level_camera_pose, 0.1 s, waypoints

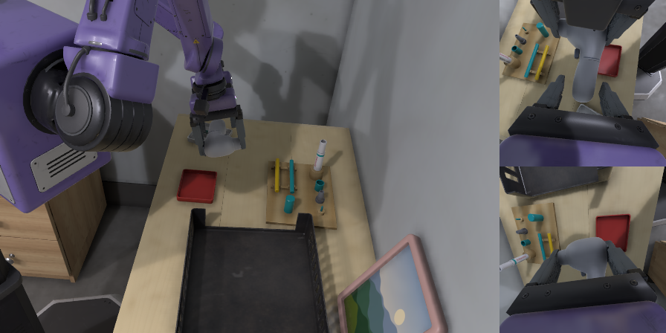R -19 622 774, 22 96 -19, -98 21 -8, 82. L -33 639 872, 19 76 -62, -98 22 -3, 66. Base. Camera 1517, 5 66 75, 100 -7 0
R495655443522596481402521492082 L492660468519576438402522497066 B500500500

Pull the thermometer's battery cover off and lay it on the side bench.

R495655444522596482402521493072 L492660468519575437402522497066
